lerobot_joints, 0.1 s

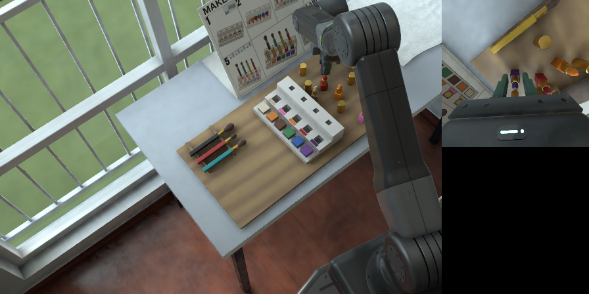R joints 10 65 58 0 56 98, 685 -172 43, 0 0 -100, -95 31 0, 31. Torso joints 419. Base. Camera -56 379 1251, 46 -12 -88, -42 -90 -10
{"j1.pos": 9.6, "j2.pos": 64.9, "j3.pos": 58.4, "j4.pos": -0.2, "j5.pos": 56.3, "j6.pos": 98.3, "grip.pos": 28, "t1.pos": 418.9, "forward.pos": 0.0, "left.pos": 0.0, "turn_left.pos": 0.0}

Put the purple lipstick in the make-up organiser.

{"j1.pos": 9.6, "j2.pos": 65.0, "j3.pos": 58.1, "j4.pos": -0.1, "j5.pos": 56.7, "j6.pos": 98.4, "grip.pos": 0, "t1.pos": 418.9, "forward.pos": -0.2, "left.pos": 0.1, "turn_left.pos": 0.0}
